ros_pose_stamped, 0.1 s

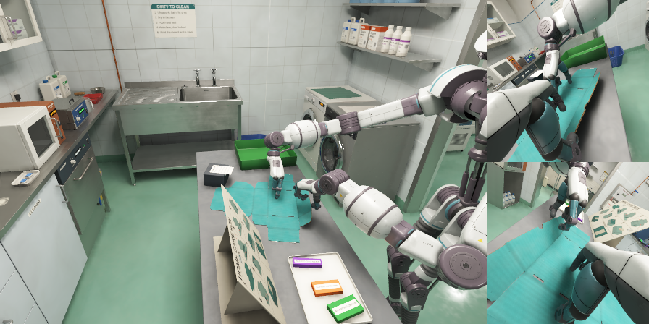R 752 -113 22, 1 0 -100, -6 100 0, 59, tips 19 4 153, 19 113 154, 9 54 91. L 625 29 57, 1 -16 -99, -72 68 -12, 35, tips 27 -19 138, 24 -94 138, 8 -54 92. Base. Camera 824 1061 843, 7 -87 -50, -100 -9 1
right_pose: {position: {x: 0.7518, y: -0.1126, z: 0.0216}, orientation: {x: -0.031, y: 1.000, z: -0.001, w: 0.006}}
right_gripper: {position: 0.0587}
right_thumb: {thumb_x: 0.0192, thumb_y: 0.0044, thumb_z: 0.1529}
right_index: {index_x: 0.0192, index_y: 0.1128, index_z: 0.1538}
right_middle: {middle_x: 0.0086, middle_y: 0.0542, middle_z: 0.0911}
left_pose: {position: {x: 0.6255, y: 0.0285, z: 0.0572}, orientation: {x: 0.392, y: -0.917, z: 0.075, w: 0.025}}
left_gripper: {position: 0.0352}
left_thumb: {thumb_x: 0.0267, thumb_y: -0.0187, thumb_z: 0.1377}
left_index: {index_x: 0.0238, index_y: -0.0943, index_z: 0.1381}
left_middle: {middle_x: 0.0082, middle_y: -0.0544, middle_z: 0.0925}
base: {forward: 0.0000, left: 0.0000, turn_left: 0.000}

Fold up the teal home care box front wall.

right_pose: {position: {x: 0.7504, y: -0.1156, z: 0.0006}, orientation: {x: -0.035, y: 0.999, z: 0.001, w: -0.002}}
right_gripper: {position: 0.0568}
right_thumb: {thumb_x: 0.0213, thumb_y: 0.0047, thumb_z: 0.1538}
right_index: {index_x: 0.0211, index_y: 0.1104, index_z: 0.1544}
right_middle: {middle_x: 0.0086, middle_y: 0.0542, middle_z: 0.0905}
left_pose: {position: {x: 0.6545, y: 0.0270, z: 0.0582}, orientation: {x: 0.387, y: -0.919, z: 0.075, w: 0.024}}
left_gripper: {position: 0.0249}
left_thumb: {thumb_x: 0.0147, thumb_y: -0.0298, thumb_z: 0.1327}
left_index: {index_x: 0.0238, index_y: -0.0939, index_z: 0.1389}
left_middle: {middle_x: 0.0082, middle_y: -0.0544, middle_z: 0.0926}
base: {forward: 0.0000, left: -0.0002, turn_left: -0.001}
